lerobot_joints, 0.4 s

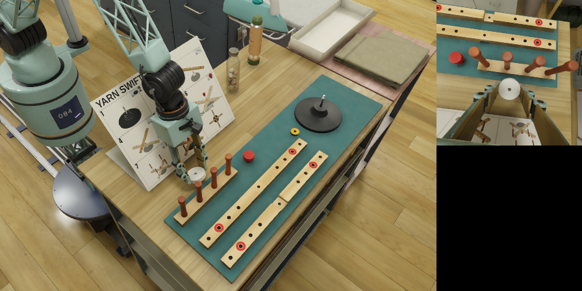R joints -8 36 114 -7 16 15, 797 94 75, 24 0 -97, 0 -100 0, 61. Torso joints 254. Base. Camera 1275 -308 995, -42 45 -79, 74 67 0
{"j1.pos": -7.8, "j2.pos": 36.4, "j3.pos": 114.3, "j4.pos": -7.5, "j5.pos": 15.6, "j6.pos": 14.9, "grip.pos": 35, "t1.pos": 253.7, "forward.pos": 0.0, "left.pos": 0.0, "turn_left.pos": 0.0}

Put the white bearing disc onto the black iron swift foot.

{"j1.pos": -8.4, "j2.pos": 34.8, "j3.pos": 101.4, "j4.pos": -0.6, "j5.pos": 40.9, "j6.pos": 8.9, "grip.pos": 29, "t1.pos": 253.7, "forward.pos": 0.0, "left.pos": 0.0, "turn_left.pos": 0.0}
